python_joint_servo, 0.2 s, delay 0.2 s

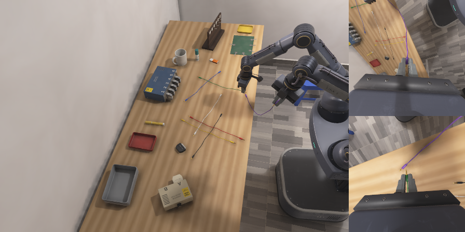R joints -4 43 -20 85 -9 51 17, 533 -295 57, 0 -1 -100, 38 92 0, 7. L joints -51 14 -19 75 -17 87 80, 435 86 420, 26 -7 -96, -74 63 -24, 7. Torso joints 448. Base. Camera 666 850 1372, 17 -57 -80, -99 -12 -12
right.servo_j([-0.072, 0.747, -0.347, 1.476, -0.151, 0.883, 0.303])
right.gripper.move(0.007)
left.servo_j([-0.887, 0.244, -0.335, 1.304, -0.291, 1.526, 1.394])
left.gripper.move(0.007)
torso.move(0.448)
base.move(0.000, 0.000, 0.000)

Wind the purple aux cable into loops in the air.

right.gripper.move(0.000)
left.servo_j([-0.835, 0.282, -0.271, 1.029, -0.358, 1.525, 0.887])
left.gripper.move(0.000)
